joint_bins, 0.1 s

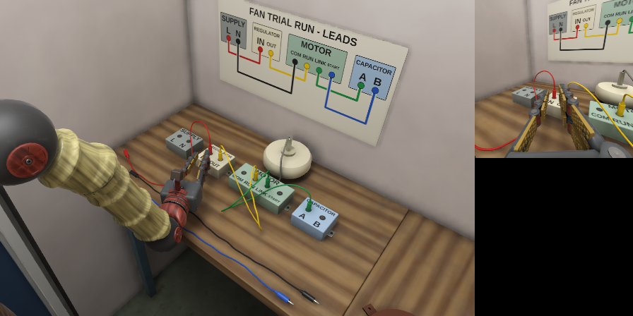R joints -4 23 92 44 148 69 8, 722 185 913, 83 55 -6, 55 -83 5, 22. Torso joints 297. Base. Camera 264 -442 1597, 52 54 -66, 73 -69 1

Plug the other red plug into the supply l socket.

132 106 129 143 113 117 115 59 128 128 128 128
